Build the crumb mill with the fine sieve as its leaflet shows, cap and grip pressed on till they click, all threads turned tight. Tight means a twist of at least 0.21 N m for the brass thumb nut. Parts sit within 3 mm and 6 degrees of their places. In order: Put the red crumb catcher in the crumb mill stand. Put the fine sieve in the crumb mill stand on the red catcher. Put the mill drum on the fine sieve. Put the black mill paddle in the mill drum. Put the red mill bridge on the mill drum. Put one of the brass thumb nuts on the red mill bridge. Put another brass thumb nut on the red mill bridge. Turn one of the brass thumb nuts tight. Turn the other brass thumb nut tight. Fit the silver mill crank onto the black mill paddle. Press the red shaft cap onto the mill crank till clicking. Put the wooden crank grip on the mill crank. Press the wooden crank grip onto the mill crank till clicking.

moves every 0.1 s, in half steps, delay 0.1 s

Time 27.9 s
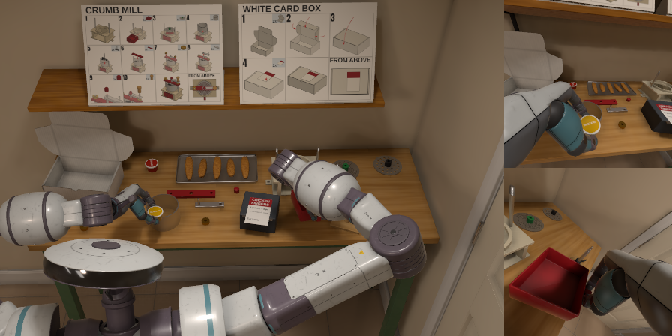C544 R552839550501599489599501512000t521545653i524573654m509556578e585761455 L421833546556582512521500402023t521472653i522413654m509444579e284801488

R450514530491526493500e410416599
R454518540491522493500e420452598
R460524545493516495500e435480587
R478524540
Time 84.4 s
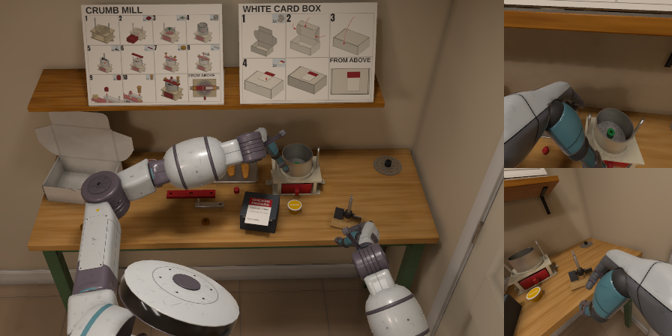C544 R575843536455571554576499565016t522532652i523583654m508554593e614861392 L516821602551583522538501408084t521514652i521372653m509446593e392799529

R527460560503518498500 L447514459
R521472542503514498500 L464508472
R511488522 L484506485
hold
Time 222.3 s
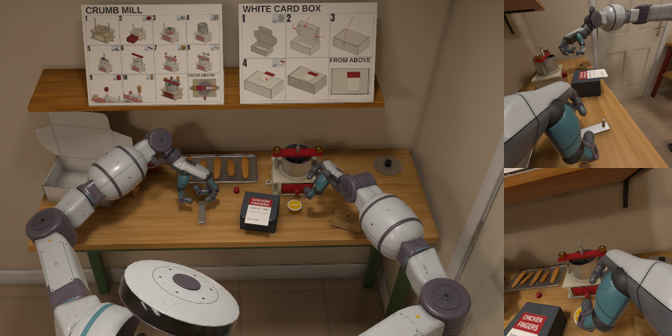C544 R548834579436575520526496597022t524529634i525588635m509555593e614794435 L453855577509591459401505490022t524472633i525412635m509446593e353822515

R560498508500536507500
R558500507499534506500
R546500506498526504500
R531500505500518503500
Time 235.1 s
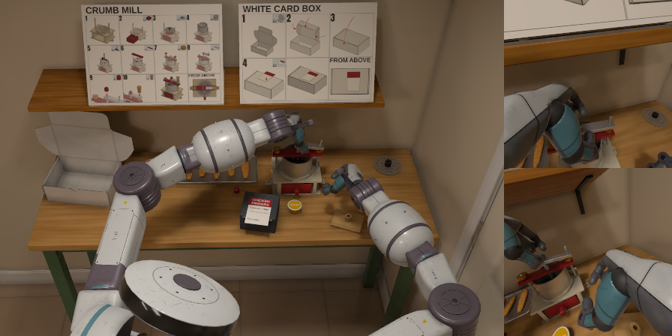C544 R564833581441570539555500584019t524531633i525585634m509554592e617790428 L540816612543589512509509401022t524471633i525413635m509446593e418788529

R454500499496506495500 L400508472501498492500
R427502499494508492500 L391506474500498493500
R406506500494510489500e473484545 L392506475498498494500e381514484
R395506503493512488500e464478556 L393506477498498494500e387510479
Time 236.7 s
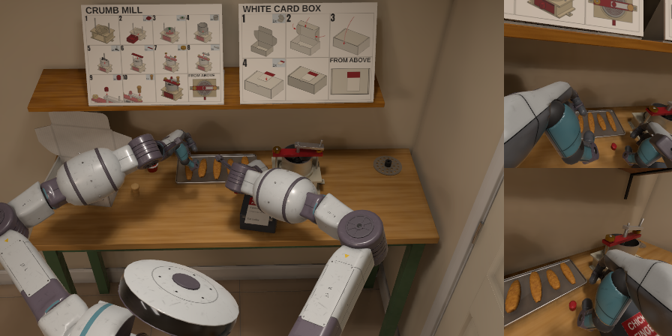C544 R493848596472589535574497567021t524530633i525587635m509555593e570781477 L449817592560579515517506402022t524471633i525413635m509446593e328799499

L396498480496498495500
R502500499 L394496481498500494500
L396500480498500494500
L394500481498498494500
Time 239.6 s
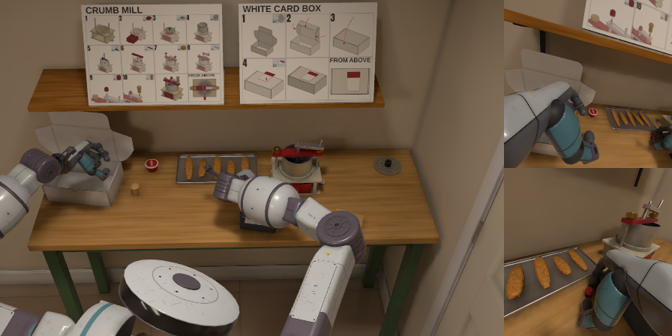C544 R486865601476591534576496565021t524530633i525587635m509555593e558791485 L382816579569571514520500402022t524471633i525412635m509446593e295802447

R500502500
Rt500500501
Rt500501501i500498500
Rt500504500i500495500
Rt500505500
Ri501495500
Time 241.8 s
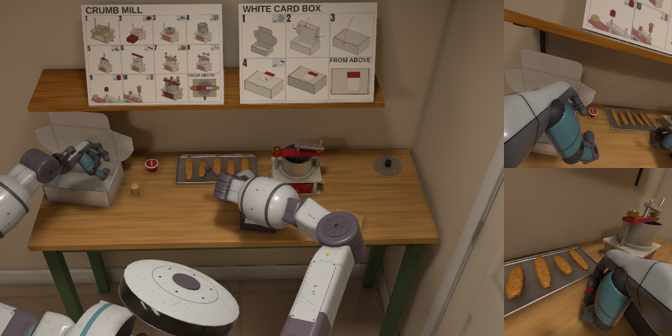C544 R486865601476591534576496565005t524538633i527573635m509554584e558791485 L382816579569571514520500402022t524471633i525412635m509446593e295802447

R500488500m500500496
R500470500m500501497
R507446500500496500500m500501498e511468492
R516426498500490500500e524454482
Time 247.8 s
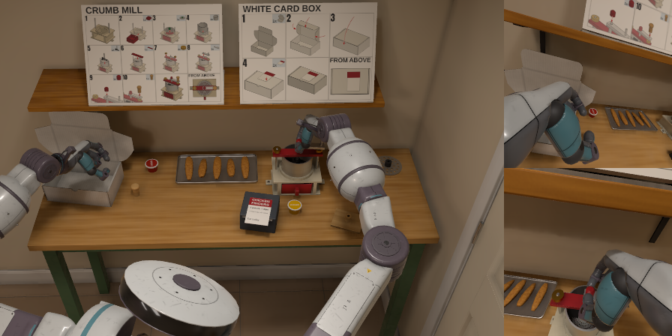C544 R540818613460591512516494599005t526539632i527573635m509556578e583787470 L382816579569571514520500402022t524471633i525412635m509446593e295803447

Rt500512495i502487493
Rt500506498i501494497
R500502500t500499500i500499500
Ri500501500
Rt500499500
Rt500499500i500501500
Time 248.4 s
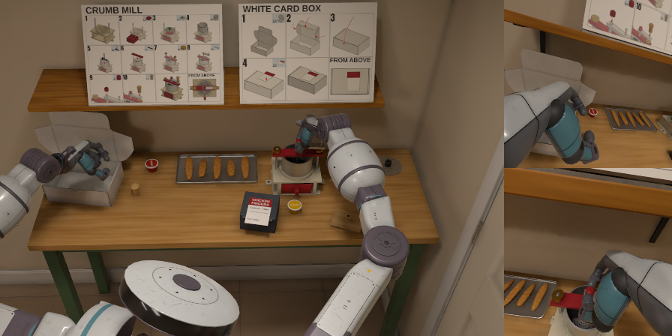C544 R540818613460591512516494598007t526538632i527574635m509556578e583787470 L382816579569571514520500402022t524471633i525412635m509446593e295803447

Rt500498500i500502500
Rt500493502i499507500m500499502
Rt499490502i499512500m500499507
Rt498492501
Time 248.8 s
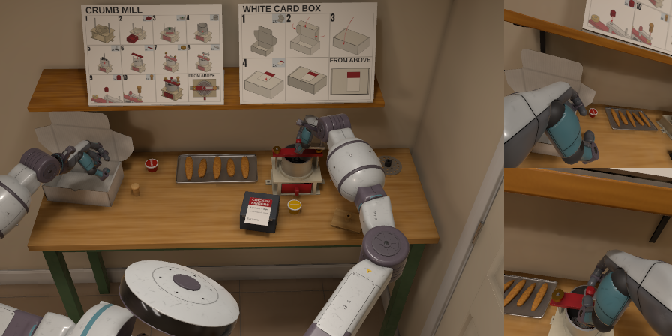C544 R540819613460591512516494599013t526533633i526579635m509555579e583787470 L382816579569571514520500402022t524471633i525412635m509446593e295803447

Rt498497500i499506500m500500507
Rt499502500m500500507
Rm500500507
hold
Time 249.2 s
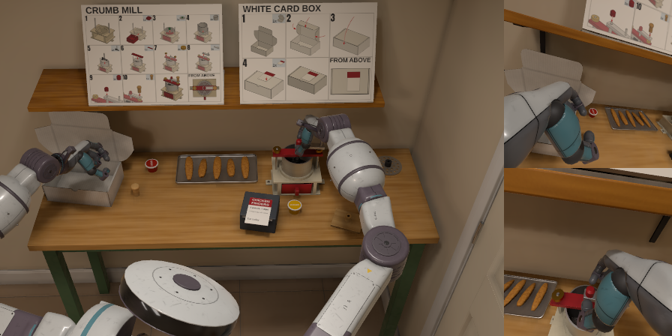C544 R540819613460591512516494599022t524529634i525587635m509555589e583787470 L382816579569571514520500402022t524471633i525412635m509446593e295803447

hold
R518492494t500498500i500502500
R534484489
R537480483
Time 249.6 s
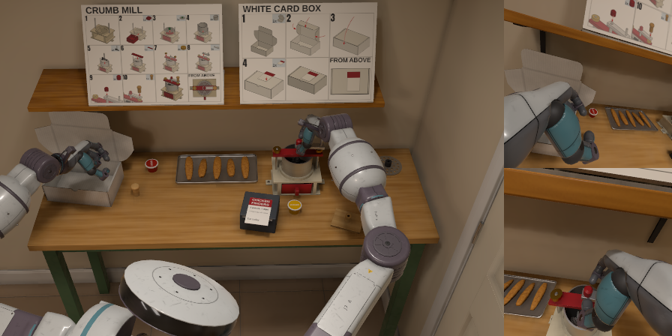C544 R542818612461591512516494599022t524529634i525588635m509555592e584787469 L381816579569571514521500402022t524471633i525412635m509446593e295803447

R525482474501500502500
R503480463504502505500
R478480454505502506500e542484459
R448486454505500506500
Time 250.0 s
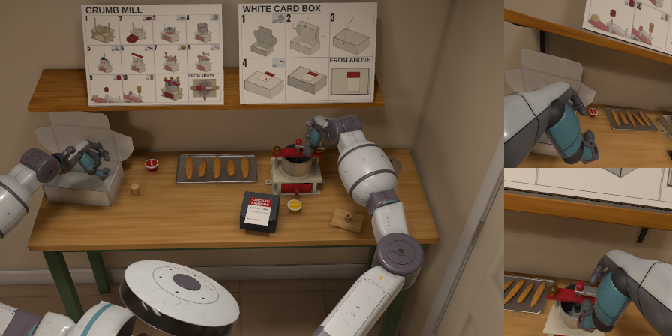C544 R545813606459590514518493598023t524528634i525589635m509555592e590786464 L382816579569571514520500402022t524471633i525412635m509446593e295803447

R425496459503500508500
R406514470500500507500
R399524481500500507500e492496509
R396532487500498507500e483500517
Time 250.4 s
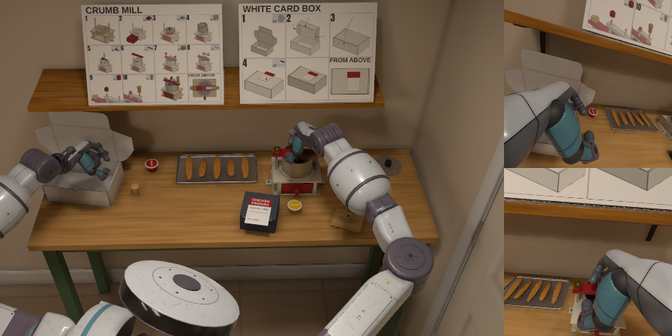C544 R527814598454587516518491598023t524528634i525589635m509555592e595784459 L382816579569571514520500402022t524471633i525412635m509446593e295802447

R397536489500498507500e478504524
R398538493499500508500e473508527
R399540495499500508500e470510530
R398542496502498509500e468514531
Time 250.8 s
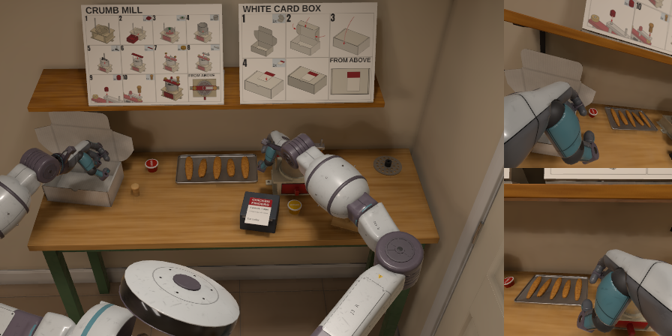C544 R505821596449585516518493598023t524528634i525589635m509555592e590784463 L382815579569571514520500402022t524471633i525412635m509446593e295803447

R399544498502498509500
R400542499500500507500
R399544498500500507500e457520537
R399542498500500507500e455520536
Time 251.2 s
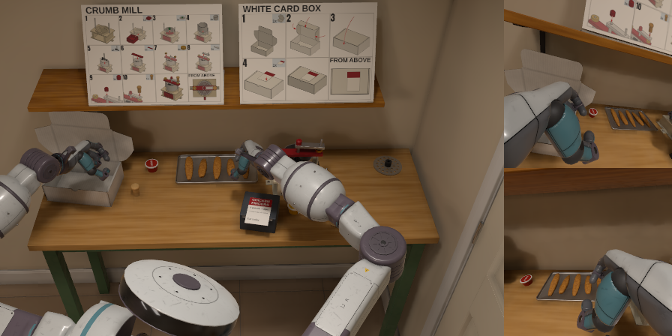C544 R482830596445582516518493598023t524528634i525589635m509555592e582788471 L382816579569571514521500402022t524471633i525412635m509446593e295802447

R400542497500500507500e453524534
R400540497502500509500e451526534
R400544497500500507500e446536538
R399544498500500507500e443538534
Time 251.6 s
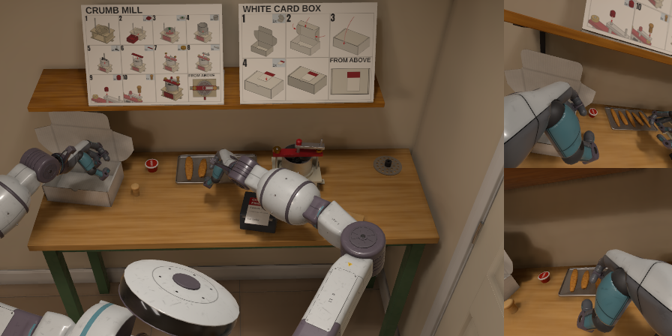C544 R460840595440578516518494598023t524528634i525589635m509555592e572793479 L382815579569571515520500402022t524471633i525412635m509446593e295802447

R399544498502500509500e441540534
R399538498502500509500e438540531
R400548497500500507500e435548530
R399540498502500509500e431546528
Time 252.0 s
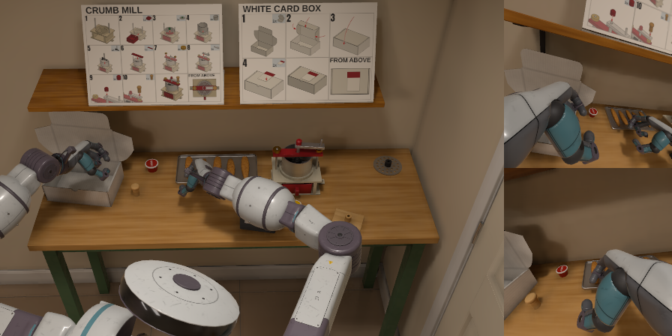C544 R438849595435575515518496598023t524528634i525589635m509555592e559802486 L382816579569571514520500402022t524471633i525412635m509446593e295802447

R399544498500500507500e429550525
R401542501500500507500e425548520
R407542502500500507500e426548518
R425530503e440554510
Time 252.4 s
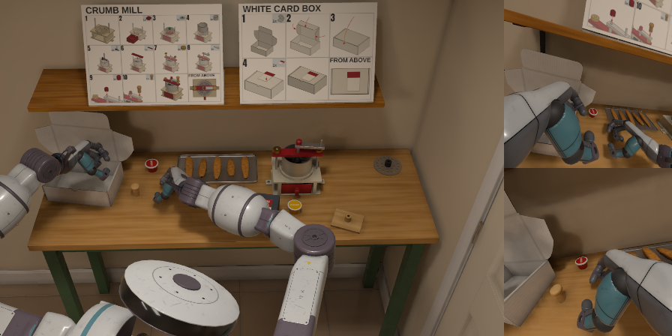C544 R416858595431571514517497598023t524528634i525589635m509555592e543811492 L382815579569571514521500402022t524471633i525412635m509446593e295803447

R450524502502502503500e458558504
R477510502e480534500
R493502500e493518498
Re499506498
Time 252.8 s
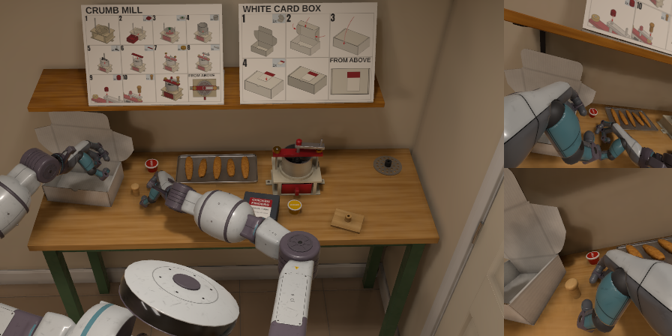C544 R406862595430570515518496598023t524528634i525589635m509555592e533821493 L382816579569571514520500402022t524471633i525412635m509446593e295803447

hold
R500502500
hold
hold
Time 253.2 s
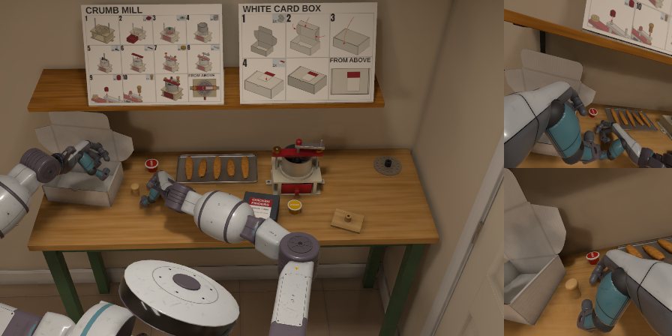C544 R406862595430570515518496598023t524528634i525589635m509555592e533822493 L382816579569571514521500402022t524471633i525412635m509446593e295802447

hold
R486504501
R471510504
R462512506
R466508508500500500500
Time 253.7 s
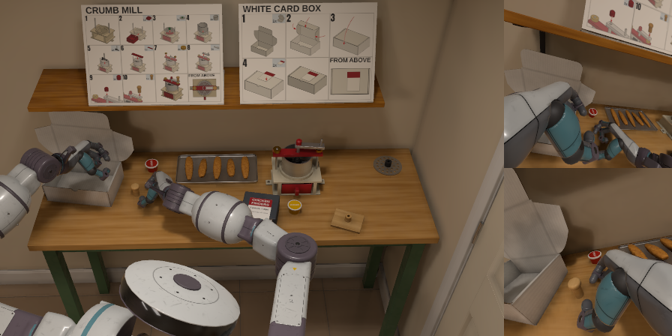C544 R403863595430570515518496598023t524528634i525589635m509555592e530823493 L382816579569571514521500402022t524471633i525412635m509446593e295802447

R472504506e471498504
R478502504
R487502502
hold
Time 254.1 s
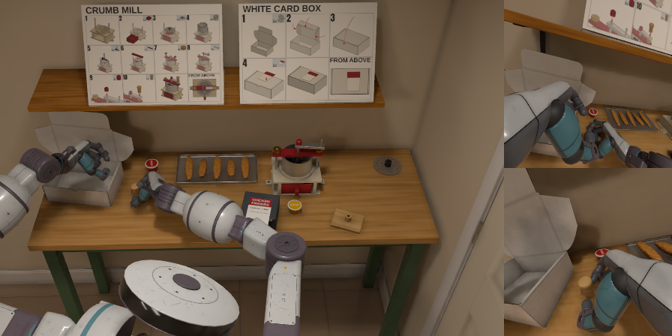C544 R397864597430570515518496598023t524528634i525589635m509555592e523823494 L382816579569571514520500402022t524471633i525412635m509446593e295802447

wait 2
Rt499504500i500496500
Rt499506500i500495500
hold
Ri501495500
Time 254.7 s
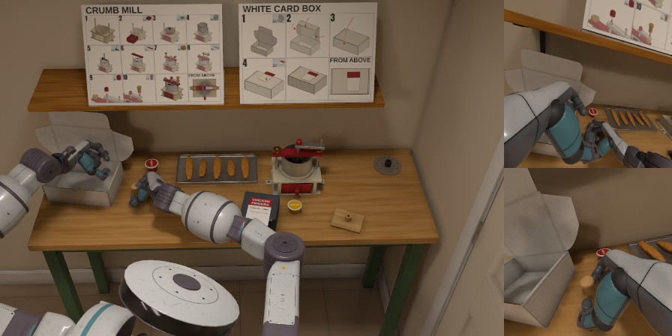C544 R396865597430570515518497598019t525530634i525586635m509555592e522823494 L382816579569571514520500402022t524471633i525412635m509446593e295802447

Ri501495500
Ri501495500
Rt499502500i500495500
Rt499503500i500495500
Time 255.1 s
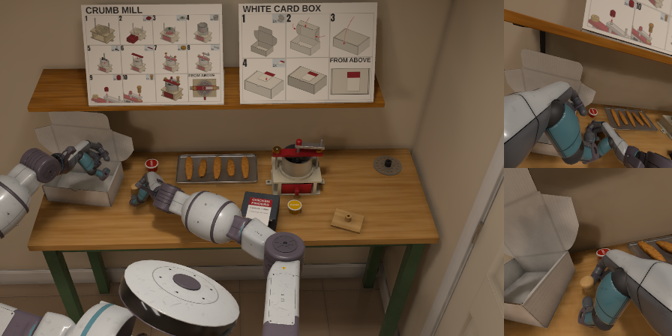C544 R396865597430570515518497598013t525534634i526580635m509555592e522823494 L382816579569571514520500402022t524471633i525412635m509446593e295802447

Rt499504500i500495500
Rt500504500i501495500
Rt500500499i500499499
Rt500504497i501496497m500500498
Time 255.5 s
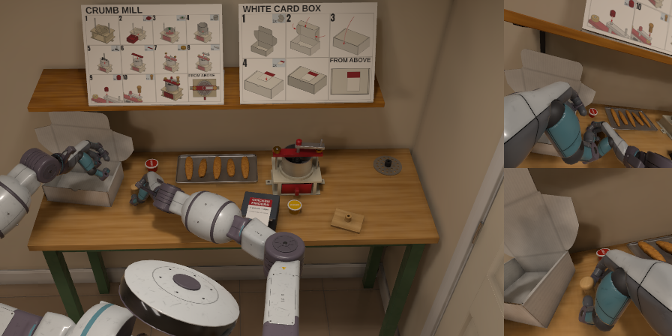C544 R396865597430570515518497598009t524536634i526575636m509555592e522823494 L382816579569571514520500402022t524471633i525412635m509446593e295802447

Rt500508496i501492496m500499496
Rt500505498i501496498
Rm500500496
Rm500500496
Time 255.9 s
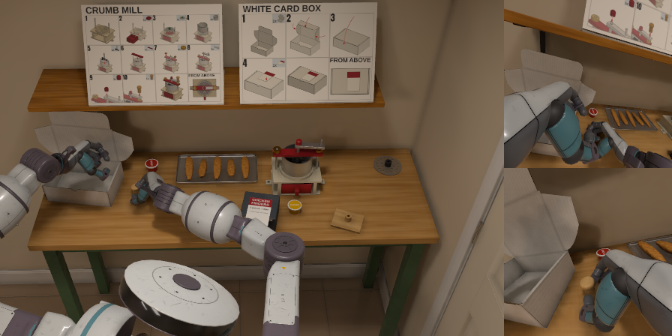C544 R396865597430570515518496598007t524537633i527574634m509554589e522823494 L382816579569571514520500402022t524471633i525412635m509446593e295802447

Ri500496499m500500496
Rm500500496
hold
R500492500m500500496
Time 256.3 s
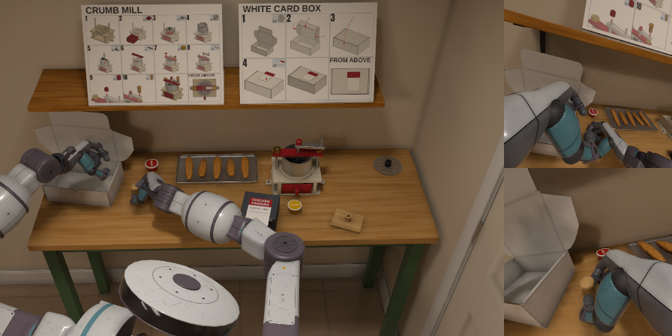C544 R396865597430570515518496598007t524537633i527574635m509554584e522823494 L382816579569571514520500402022t524471633i525412635m509446593e295802447

R500478500
R513460500m500500497
R536446501m500501498e536464501
R563442501500502500500e558458497
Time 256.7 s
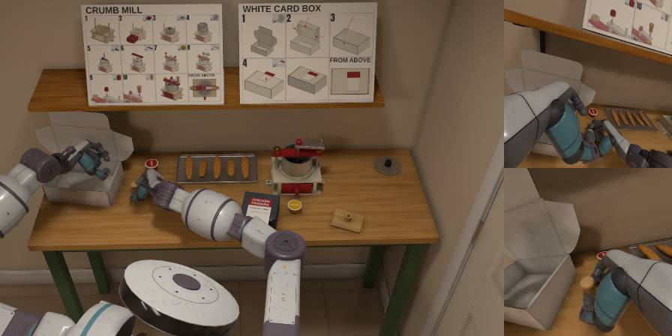C544 R397860597430569515518496598007t524537633i527574635m509554581e524821494 L381816579569571514520500402022t524471633i525412635m509446593e295802447

R584446500m500501499e576464491
R596454501498502501500e584468485
R601460502498502501500t501505499i501494498e583474481
R601460502499502498500t500506498i501493497e582476477
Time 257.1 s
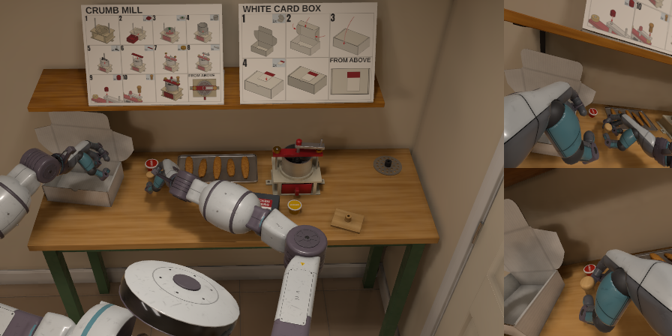C544 R414849597430569517520496598008t524537633i527574635m509555579e539813493 L382816579569571514520500402022t524471633i525412635m509446593e295803447

R603462501499502498500t501507498e578476475
R603466501498504501500t501509496i502492496e576476471
R604464503t501510496e573474471
R603466501499502498500t501508497i501493497e571476468
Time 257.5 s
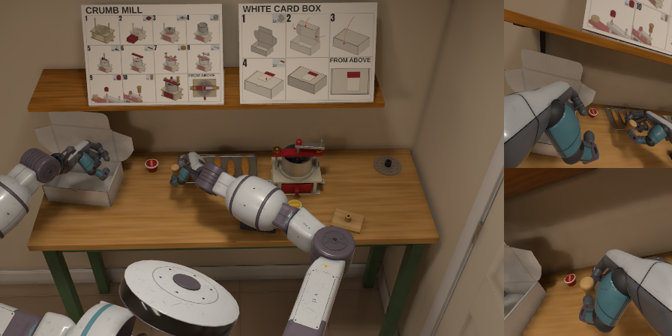C544 R436840597430569519523496597007t524537633i527573635m509556579e556808487 L382815579569571515520500402022t524471633i525412635m509446593e295802447

R603466501499502498500t501509497i501492496e567478466
R601462502500502500500e564476462
R603466501498504501500t501508497i501493497e563480461
R603466501t501504498i501496498m500500499e559482462
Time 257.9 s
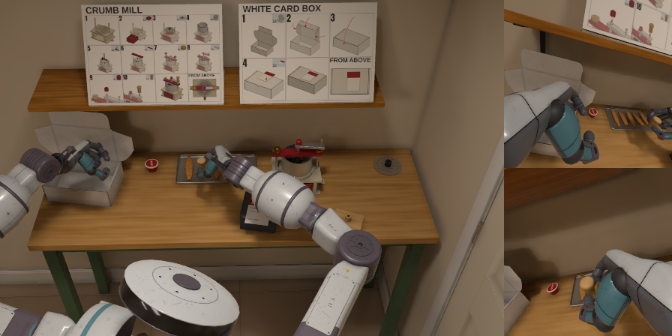C544 R459832598431570520525496597007t524537633i527573635m509556579e571803479 L382816579569571514520500402022t524471633i525412635m509446593e295802447

R602466504500502500500t501503499i501497499e554482462
R602464504500502500500e551482462
R603464501499504498500e547484463
R603464501e544486462
